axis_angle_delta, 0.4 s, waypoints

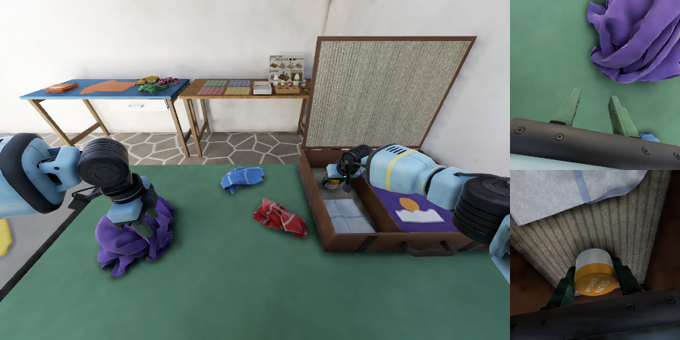R 696 -338 843, 37 1 -93, -1 100 1, 55. L 416 279 970, -1 0 -100, 98 19 -1, 44. Base. Head 0 41. Camera 169 0 1377, 75 0 -66, 0 -100 0

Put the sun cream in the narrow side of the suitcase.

right position: -0.1 0.0 -1.4; rotation: -0.83 0.51 -0.23 0.1; gripper: 4.6
left position: 0.0 0.0 0.0
base: 0.0 0.0 0.0
head: 0.0 0.1
